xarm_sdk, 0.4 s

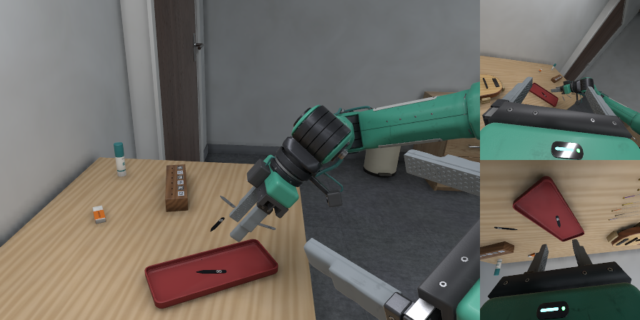R 610 -225 109, 62 -4 -78, 6 100 -1, 50. L 533 91 321, 48 -88 -7, -80 -47 38, 110. Camera 663 337 471, -9 -91 -40, -100 9 1
right.set_servo_cartesian([609.9, -224.6, 108.8, -179.5, 38.5, 177.1])
right.set_gripper_position(388)
left.set_servo_cartesian([533.1, 90.9, 320.9, 100.7, -67.5, 18.6])
left.set_gripper_position(850)

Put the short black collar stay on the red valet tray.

finish()
